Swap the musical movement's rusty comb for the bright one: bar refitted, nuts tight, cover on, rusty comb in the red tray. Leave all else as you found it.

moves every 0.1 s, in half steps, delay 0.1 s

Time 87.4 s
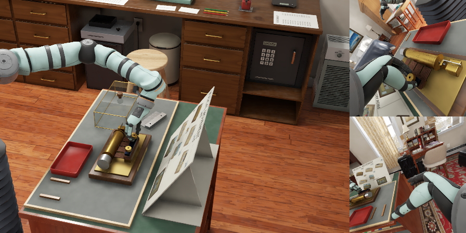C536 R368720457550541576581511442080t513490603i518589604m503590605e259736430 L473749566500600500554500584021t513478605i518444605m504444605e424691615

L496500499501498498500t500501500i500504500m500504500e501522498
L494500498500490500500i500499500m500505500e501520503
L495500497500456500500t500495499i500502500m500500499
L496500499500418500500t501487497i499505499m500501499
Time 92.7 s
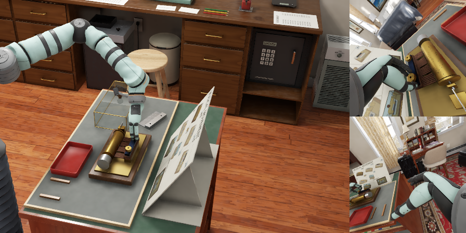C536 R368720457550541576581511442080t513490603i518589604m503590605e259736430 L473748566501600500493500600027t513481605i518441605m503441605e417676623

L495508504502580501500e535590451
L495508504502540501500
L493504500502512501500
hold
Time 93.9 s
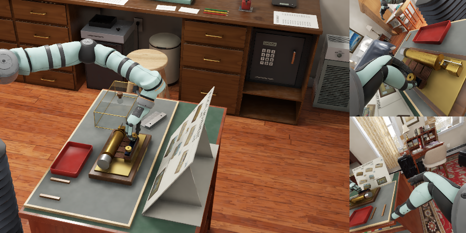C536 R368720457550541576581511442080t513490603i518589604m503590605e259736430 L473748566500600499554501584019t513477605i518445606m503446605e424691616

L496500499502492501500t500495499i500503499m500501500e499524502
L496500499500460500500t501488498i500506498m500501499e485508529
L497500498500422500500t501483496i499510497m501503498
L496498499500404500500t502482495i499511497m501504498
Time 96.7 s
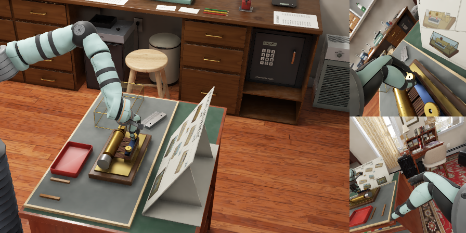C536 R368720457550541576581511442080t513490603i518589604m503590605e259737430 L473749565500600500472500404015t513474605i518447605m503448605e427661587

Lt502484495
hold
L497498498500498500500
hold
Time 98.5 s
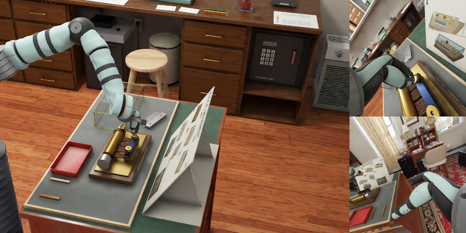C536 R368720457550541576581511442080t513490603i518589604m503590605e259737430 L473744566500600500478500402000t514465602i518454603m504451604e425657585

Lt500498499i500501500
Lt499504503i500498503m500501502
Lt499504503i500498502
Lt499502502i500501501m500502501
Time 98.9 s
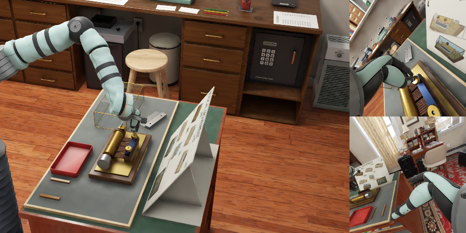C536 R368720457550541576581511442080t513490603i518589604m503590605e259737430 L473743566500600500478500402001t513465603i518453605m503452604e425656585

Lt499498501i500505500m500504500
L495500497500506500500t500504500i500498500m500497500
L495498497500532500500t500511500i500490500m500491500e503522553
L496496499500562500500t500516500i500484500m500484500e500538597
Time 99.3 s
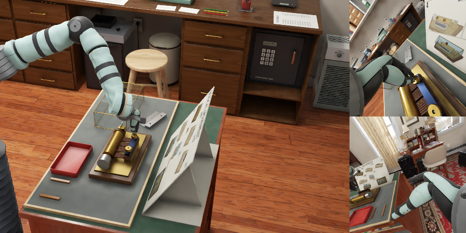C536 R368720457550541576581511442080t513490603i518589604m503590605e259737430 L473743565500600500473500404002t513468605i518454605m503453605e425656585

L497494501500574500500t500514500i500486500e494542606
L497494501498576499500
L496496499498576499500
L495496497501576498500
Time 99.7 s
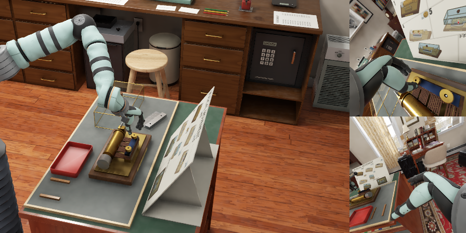C536 R368720457550541576581511442080t513490603i518589604m503590605e259737430 L473742566500600500427500432031t513482604i518439605m503438605e424662603

L495496497500578500500
L494496498500578500500
L494496498500576500500
L496498499500576500500
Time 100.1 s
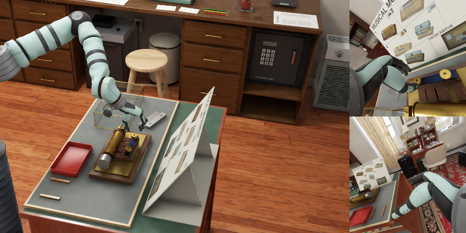C536 R368720457550541576581511442080t513490603i518589604m503590605e259737430 L473741565500600500401501484033t513483604i518438605m503438605e418665618

L496498499500578500500
L495496497499578502500
L492498497499578502500
L491498496499578502500
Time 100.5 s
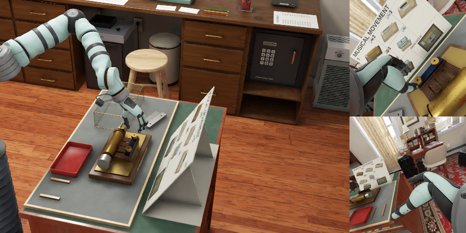C536 R368720457550541576581511442080t513490603i518589604m503590605e259737430 L473740566500600501409499541033t513483604i518438605m503438605e411667628

L492498494499578502500
L495498497497576501500
L495496497498576499500
L496496495498574499500
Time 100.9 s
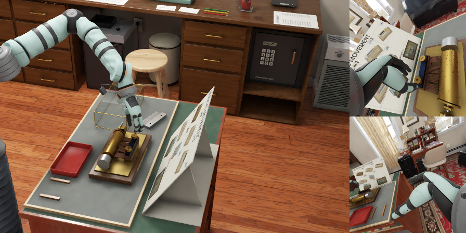C536 R368720457550541576581511442080t513490603i518589604m503590605e259737430 L472739566500600501446499584033t513483604i518438605m503438605e409668630

L496500495497564501500e526506472
L496502495500554500500
L496502495501550498500e527526477
L495504497500550500500e527548485
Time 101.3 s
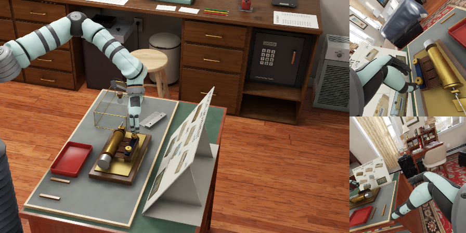C536 R368720457550541576581511442080t513490603i518589604m503590605e259737430 L473739565501600500491500600033t513483604i518438605m503438605e414669625

L496504499502550501500e525562488
L496504499502550501500e528566483
L494506498502556501500e528574473
L494508498500566500500e536580457
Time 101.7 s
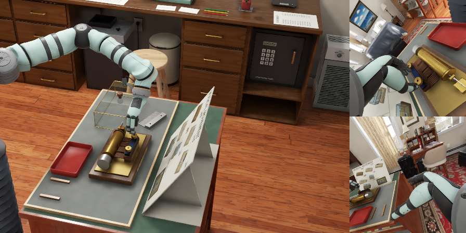C536 R368720457550541576581511442080t513490603i518589604m503590605e259737430 L473740566501600500530500595033t513483604i518438605m503438605e419679622

L496508499500548500500e523560465
Le512534482
L496500499503502499500
hold
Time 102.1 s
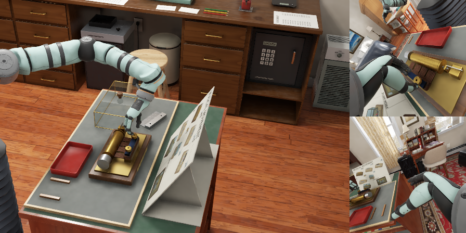C536 R368720457550541576581511442080t513490603i518589604m503590605e259737430 L473741566500600499555500584033t513483604i518438605m503438605e423689617

L495500497
L496516495
L498532496502500501500
L497534498e504538491
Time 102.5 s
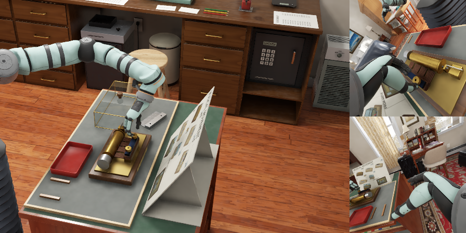C536 R368720457550541576581511442080t513490603i518589604m503590605e259737430 L473743565500600500555500584033t513483604i518438605m503438605e423690616

L496526499e502536494
L494516501
hold
hold
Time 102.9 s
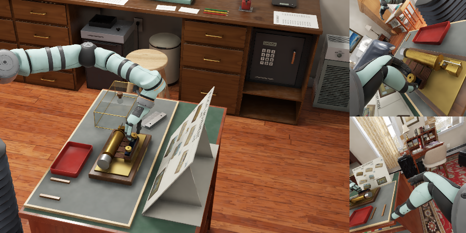C536 R368720457550541576581511442080t513490603i518589604m503590605e259736430 L473748566500600500555500584033t513483604i518438605m503438605e424695616

hold
Lt500495500i500504500m500504500
Lt500494500i500505500m500505500
hold
Lt500495500i500505500m500505500
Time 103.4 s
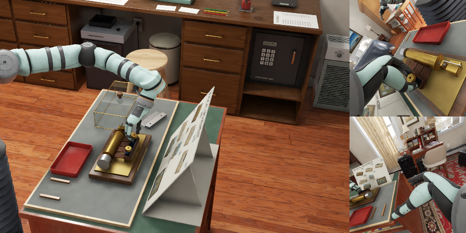C536 R368720457550541576581511442080t513490603i518589604m503590605e259737430 L473748566500600500555500584027t513480604i518441605m503441605e423695616

Lt500496500i500505500m500505500
Lt500499500i500505500m500505500
L495500497t500501500i500503500m500505500
Lt500498500i500501500m500501500
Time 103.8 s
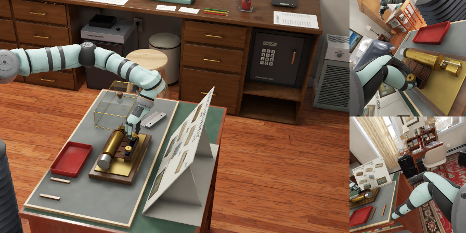C536 R368720457550541576581511442080t513490603i518589604m503590605e259737430 L473748566500600500555500584019t513477605i518445606m503446605e423695616

Lt501491498i500504499m500501499
Lt501484495i500508497m500502498
L496500499500496500500t501481494i500510496m500504498
L495500497500482500500
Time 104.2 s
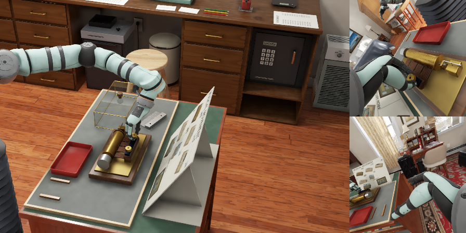C536 R368720457550541576581511442080t513490603i518589604m503590605e259737430 L473748566500600500555500584016t513476604i518447605m503447605e424695616

L495500497501470498500i499510497m500505498
L495500497499464497500t502484495
L497500498498460499500
L497500498500454500500t503483495
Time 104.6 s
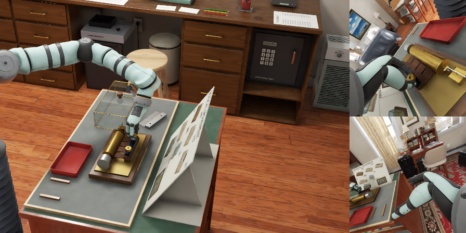C536 R368720457550541576581511442080t513490603i518589604m503590605e259737430 L473748566501600500534499594016t512476604i518447605m503448605e421693621

L497500498500448500500
L497500498500438500500
L496500495500426500500
L496502495500412500500
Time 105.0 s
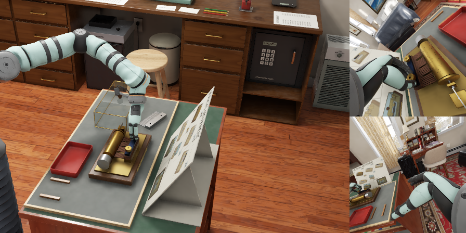C536 R368720457550541576581511442080t513490603i518589604m503590605e259737430 L473748566500600501490499599015t513475604i518447605m503447605e416687628

L494502494500406500500
L493502493500410500500
L494502494500416500500
L495502497500414500500
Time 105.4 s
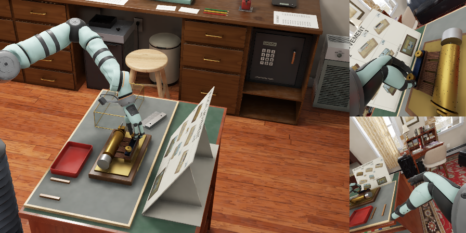C536 R368720457550541576581511442080t513490603i518589604m503590605e259737430 L472748565500600501429499570015t512475604i518447605m503447605e411678632

L498502496500410500500
L498502496501404498500
L498502496501398498500
L498502496501396498500
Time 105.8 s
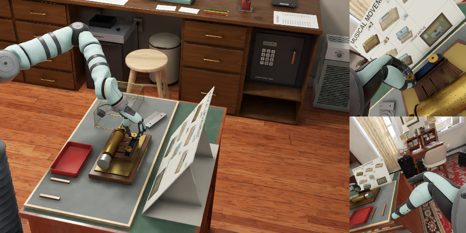C536 R368720457550541576581511442080t513490603i518589604m503590605e259737430 L473748565500600499400500508015t513474604i518446605m503447605e414681629

L499502497503396499500e540534447
L498502496503398499500t500485495i499512496
L498500496503396499500
L496502495503418502500e527492441
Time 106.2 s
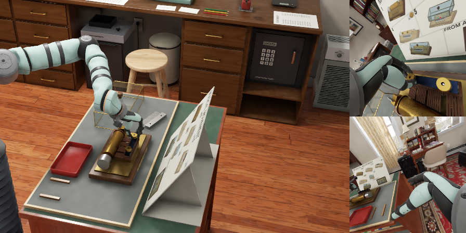C536 R368720457550541576581511442080t513490603i518589604m503590605e259737430 L473748565501600498424500435015t514475604i518446605m503447604e423688617

L494502494503454502500e514456461
L493504493503474502500e509428458
Re527500489 L493504496502478501500e502416453
Re527498489 L496500499500476500500e498422453
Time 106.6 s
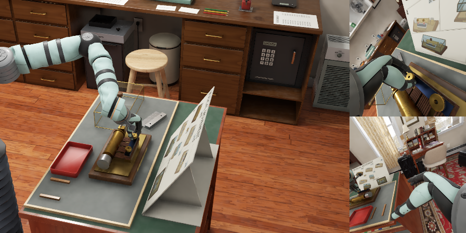C536 R368720457550541576581511442080t513490603i518589604m503590605e259737430 L473749565500600500451500413015t513474604i518446605m503446605e428679604

L496500499500476500500e496440452
L496498499500478500500e497460457
L497498501500478500500e498472460
L497498501503478499500e498482463
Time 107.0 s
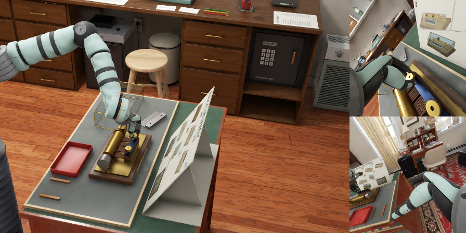C536 R368720457550541576581511442080t513490603i518589604m503590605e259737430 L473748565500600500467500406015t513474604i518446605m503447605e427663591

L497498498503480499500e498490470
L497498498500486500500
hold
hold
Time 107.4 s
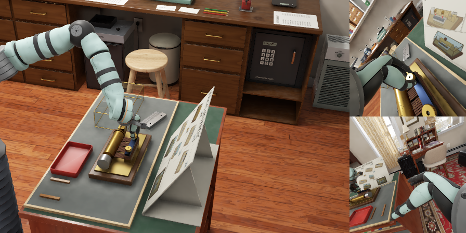C536 R368720457550541576581511442080t513490603i518589604m503590605e259737430 L473748565500600500478500402015t513474604i518447605m503447605e426659583

hold
L497498498
L497494498t500487496i499510497m501505499
L497490498t500488496
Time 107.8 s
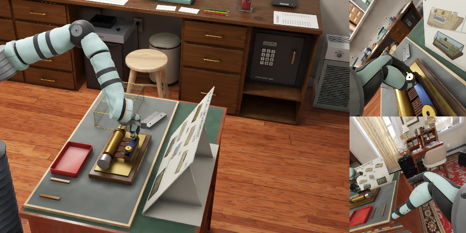C536 R368720457550541576581511442080t513490603i518589604m503590605e259737430 L473748565500600500478500402015t513474604i518447605m503447605e426658583

L496486499t500489497m501504499
L496482499i499509497
L495478497
L495486497t501489497
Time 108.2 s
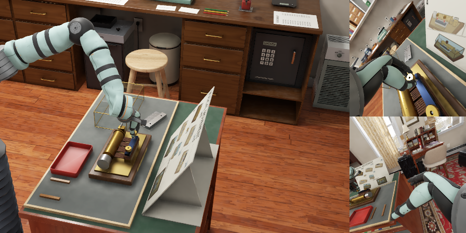C536 R368720457550541576581511442080t513490603i518589604m503590605e259737430 L473744565500600500478500402016t512475604i518447605m503447605e425657584

L497496498i499508498
hold
hold
L504492483500508500500
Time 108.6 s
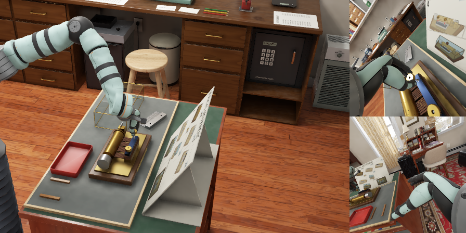C536 R368720457550541576581511442080t513490603i518589604m503590605e259737430 L473743565500600500478500402016t512475604i517447606m503447605e425656584

L510486463500520500500e509522511
L519492440500536500500e517540511
L525500423500550500500e517540497
L526508411500564500500
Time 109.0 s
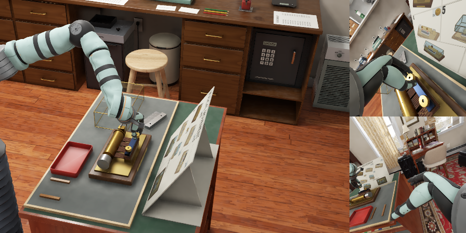C536 R368720457550541576581511442080t513490603i518589604m503590605e259736430 L477741556500600501459501409016t512475604i517447606m503447605e426659583

L518512406498574499500
L503514410498576499500
L488518417498578499500
L473522426498578499500
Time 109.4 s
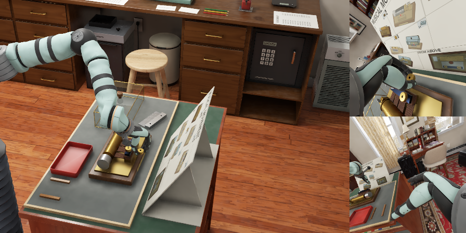C536 R368720457550541576581511442080t513490603i518589604m503590605e259737430 L480744536500600501418500443016t512475604i517447606m503447605e428663578

L458524433498576499500
L445526442500576500500
L435526449499578502500
L427528458497578501500e503518550
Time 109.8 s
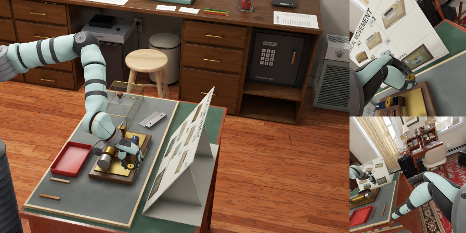C536 R368720457550541576581511442080t513490603i518589604m503590605e259737430 L473749524501600501401501490016t512475604i517447606m503447605e429667580

L419532467497576501500e501516549
L412534473499572502500
L413536475499568502500
L425536483499554502500
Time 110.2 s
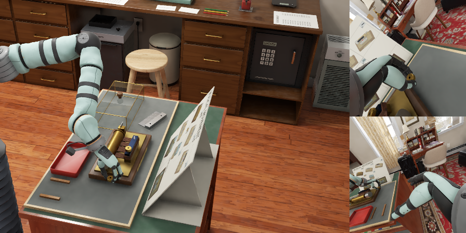C536 R368720457550541576581511442080t513490603i518589604m503590605e259737430 L456755516501600500410501545016t512475604i517447606m503447605e430670585

L438536488502540501500
L460536492502526501500
L477534494499516502500
L489526498
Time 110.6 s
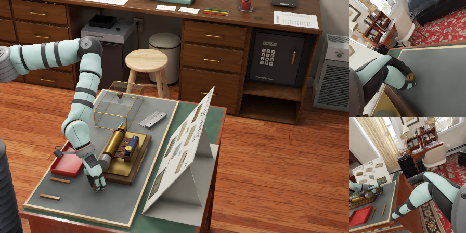C536 R368720457550541576581511442080t513490603i518589604m503590605e259737430 L444764513501600501430500571016t512475604i517447606m503447605e431675586

L496518499
L497510498
L497504498
hold
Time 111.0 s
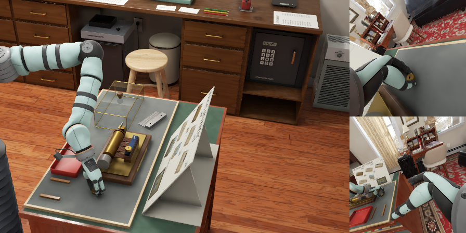C536 R368720457550541576581511442080t513490603i518589604m503590605e259737430 L443767513500600500431500572016t512475604i517447606m503447605e431678586

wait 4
L498502499
hold
hold
Lt501492498i500506498m500503499
Lt500497500i500502500m500501500
Lt500501500i500499500m500499500
Lt500501500i500499500m500498500
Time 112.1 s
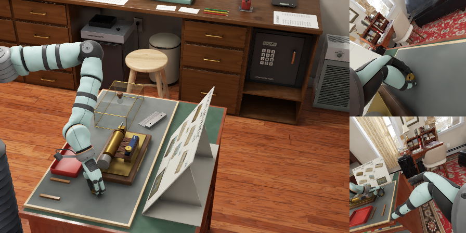C536 R368720457550541576581511442080t513490603i518589604m503590605e259737430 L443767513500600500431500572016t513476605i518447606m503447605e431678586

Lt500502500i500498500m500498500
Lt500502500i500497500m500497500
Lt500506500i500493500m500494500
Lt500506500i500491500m500493500
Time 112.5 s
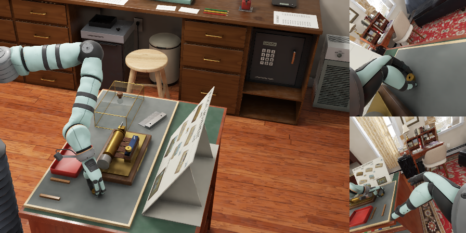C536 R368720457550541576581511442080t513490603i518589604m503590605e259737430 L443767513500600500431500572021t513478605i518445606m503445605e431678586

Li500491499
hold
Li500500499
Li500502500
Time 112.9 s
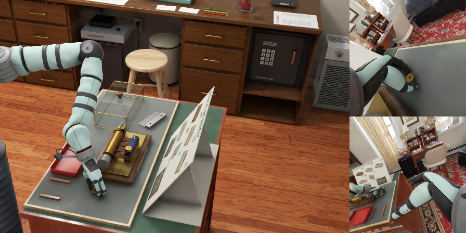C536 R368720457550541576581511442080t513490603i518589604m503590605e259737430 L443767513500600500431500572034t512483605i518435605m503438605e431678586

hold
Li500502501
hold
Li500501500
hold
L497498498
L496482499500502500500
L496464499500506500500
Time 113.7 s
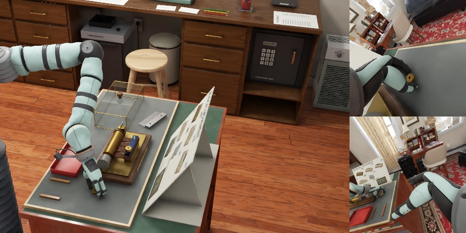C536 R368720457550541576581511442080t513490603i518589604m503590605e259737430 L443767513500600500431500572033t512484605i518438605m503438605e431678586

L501442503500520500500e487450542
L505428511500536500500
L507440514500538500500
L509460516502532501500
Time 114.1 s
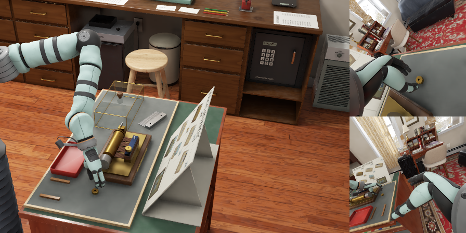C536 R368720457550541576581511442080t513490603i518589604m503590605e259737430 L444758514500600500440500580033t512484605i518438605m503438605e428668591

L507470514502530501500
L502474516502532501500e479456513
L508472517500532500500e485482533
L519470522499536497500e495534572
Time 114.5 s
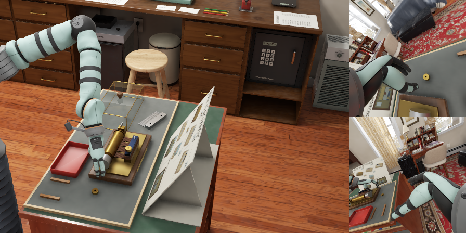C536 R368720457550541576581511442080t513490603i518589604m503590605e259737430 L446748518499600500462499593033t512484605i518438605m503438605e424657593

L520472531501544498500e502572590
L524474543502550501500e500572579
L532476553500560500500e498554554
L538478559500570500500e504556534
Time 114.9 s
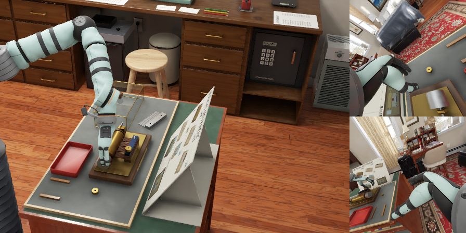C536 R368720457550541576581511442080t513490603i518589604m503590605e259737430 L453741526500600501496499600033t512484605i518438605m503438605e424665605

L541484564500572500500e512560515
Re527500489 L545494566500568500500e515572503
L539508560502556501500e518588495
L532518553502540501500e512578493
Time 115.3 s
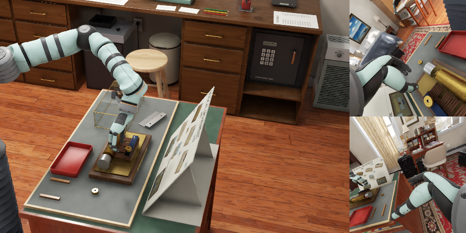C536 R368720457550541576581511442080t513490603i518589604m503590605e259737430 L463737540501600499546500589033t512484605i518438605m503438605e426676608

L520524535503524499500e508558491
L507522519503514499500e507538490
L497514508
L497504501503502499500
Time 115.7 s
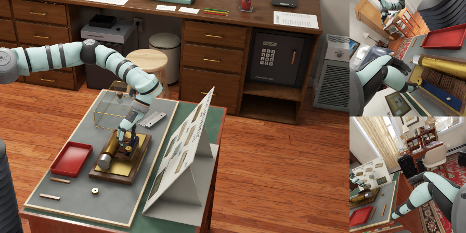C536 R368720457550541576581511442080t513490603i518589604m503590605e259737430 L469740548500600499563501578033t512484605i518438605m503438605e428687606

L496502499
L496502499
hold
hold
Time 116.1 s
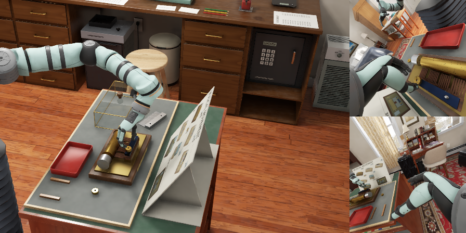C536 R368720457550541576581511442080t513490603i518589604m503590605e259737430 L469741548500600500565500576033t512484605i518438605m503438605e428688606

L494514498
L494532498e500534500
L497536498e501540498
L496528499e501532498
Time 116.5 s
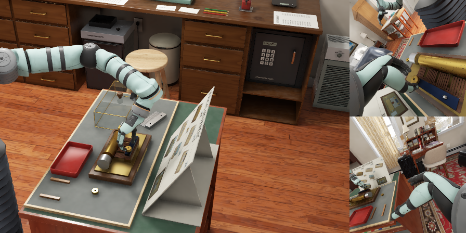C536 R368720457550541576581511442080t513490603i518589604m503590605e259737430 L469746548500600500565500576033t512484605i518438605m503438605e428690606

L496516499e500522500
hold
hold
hold
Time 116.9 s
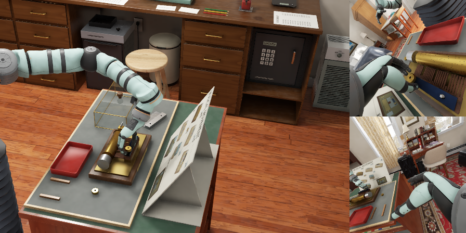C536 R368720457550541576581511442080t513490603i518589604m503590605e259737430 L469749548500600500565500576033t512484605i518438605m503438605e428694606

Lt500498500i500501500m500501500
Lt500494500i500505500m500505500
hold
Lt500495500i500505500m500505500
Lt500495500i500505500m500505500
